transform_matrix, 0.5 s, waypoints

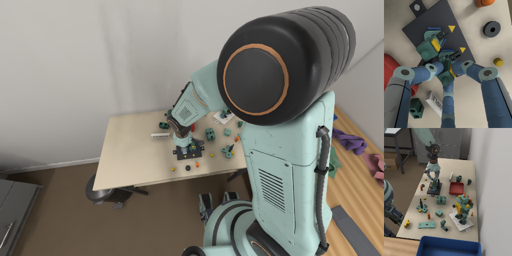R 322 230 77, 2 -1 -100, -57 82 -2, 16, tips 0 -17 145, 13 7 144, -15 9 145. Base. Camera 43 206 704, 53 -3 -85, -6 -100 0
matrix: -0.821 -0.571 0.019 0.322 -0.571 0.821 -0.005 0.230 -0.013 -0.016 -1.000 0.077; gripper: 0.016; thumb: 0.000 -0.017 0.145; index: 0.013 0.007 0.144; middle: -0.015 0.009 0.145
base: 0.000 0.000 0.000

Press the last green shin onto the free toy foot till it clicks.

matrix: -0.820 -0.571 0.018 0.321 -0.572 0.821 -0.005 0.230 -0.012 -0.014 -1.000 0.077; gripper: 0.027; thumb: 0.000 -0.022 0.145; index: 0.017 0.010 0.144; middle: -0.019 0.011 0.145
